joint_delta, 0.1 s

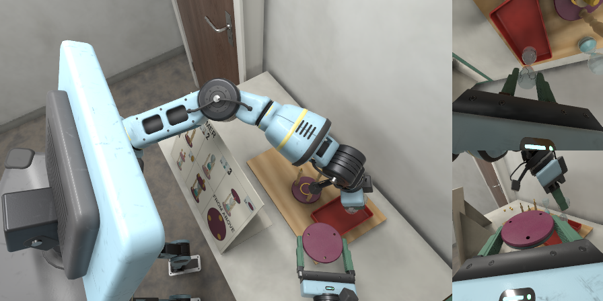R joints 77 30 -50 89 -63 44 122, 580 -9 176, 16 98 -14, 99 -17 -1, 95. L joints 133 11 -124 60 -72 53 31, 713 101 145, 40 -10 -91, 24 97 0, 36. Torso joints 421. Base. Camera 402 -124 886, -4 50 -86, 99 -9 -10

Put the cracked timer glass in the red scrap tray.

R500500500500500500501489 L485498489503494480507496
